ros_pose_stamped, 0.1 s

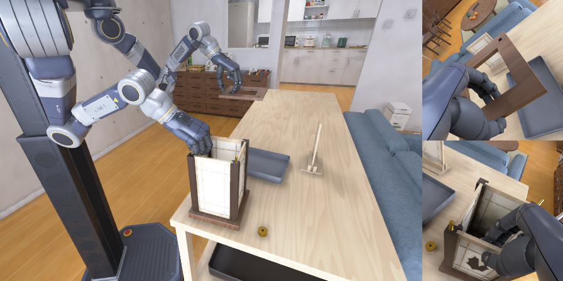R 383 -181 208, 14 27 -95, 89 -45 0, 3, tips 15 37 125, 24 55 126, 6 55 126, -10 40 66, -22 39 60. L 517 90 302, 3 -2 -100, -89 45 -3, 24, tips 15 -27 124, 24 -66 125, 7 -66 126, -10 -43 56, -22 -41 51. Base. Camera 368 -698 512, 8 88 -47, 99 -11 -3
right_pose: {position: {x: 0.3832, y: -0.1811, z: 0.2082}, orientation: {x: -0.842, y: -0.517, z: -0.133, w: 0.079}}
right_gripper: {position: 0.0033}
right_thumb: {thumb_x: 0.0149, thumb_y: 0.0367, thumb_z: 0.1246}
right_index: {index_x: 0.0243, index_y: 0.0551, index_z: 0.1259}
right_middle: {middle_x: 0.0063, middle_y: 0.0550, middle_z: 0.1262}
right_ring: {ring_x: -0.0099, ring_y: 0.0405, ring_z: 0.0660}
right_little: {little_x: -0.0216, little_y: 0.0393, little_z: 0.0596}
left_pose: {position: {x: 0.5166, y: 0.0900, z: 0.3021}, orientation: {x: -0.523, y: 0.852, z: -0.014, w: 0.008}}
left_gripper: {position: 0.0242}
left_thumb: {thumb_x: 0.0152, thumb_y: -0.0269, thumb_z: 0.1241}
left_index: {index_x: 0.0241, index_y: -0.0662, index_z: 0.1251}
left_middle: {middle_x: 0.0069, middle_y: -0.0660, middle_z: 0.1256}
left_ring: {ring_x: -0.0097, ring_y: -0.0430, ring_z: 0.0560}
left_little: {little_x: -0.0220, little_y: -0.0415, little_z: 0.0506}
base: {forward: 0.0000, left: 0.0000, turn_left: 0.000}

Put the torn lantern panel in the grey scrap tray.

right_pose: {position: {x: 0.3829, y: -0.1806, z: 0.2080}, orientation: {x: -0.842, y: -0.517, z: -0.133, w: 0.079}}
right_gripper: {position: 0.0000}
right_thumb: {thumb_x: 0.0169, thumb_y: 0.0547, thumb_z: 0.1186}
right_index: {index_x: 0.0223, index_y: 0.0441, index_z: 0.1229}
right_middle: {middle_x: 0.0053, middle_y: 0.0479, middle_z: 0.1222}
right_ring: {ring_x: -0.0099, ring_y: 0.0405, ring_z: 0.0630}
right_little: {little_x: -0.0206, little_y: 0.0393, little_z: 0.0576}
left_pose: {position: {x: 0.5164, y: 0.0901, z: 0.3025}, orientation: {x: -0.523, y: 0.852, z: -0.014, w: 0.009}}
left_gripper: {position: 0.0094}
left_thumb: {thumb_x: 0.0170, thumb_y: -0.0516, thumb_z: 0.1156}
left_index: {index_x: 0.0230, index_y: -0.0553, index_z: 0.1221}
left_middle: {middle_x: 0.0053, middle_y: -0.0501, middle_z: 0.1178}
left_ring: {ring_x: -0.0099, ring_y: -0.0424, ring_z: 0.0558}
left_little: {little_x: -0.0217, little_y: -0.0415, little_z: 0.0504}
base: {forward: 0.0000, left: -0.0001, turn_left: 0.000}
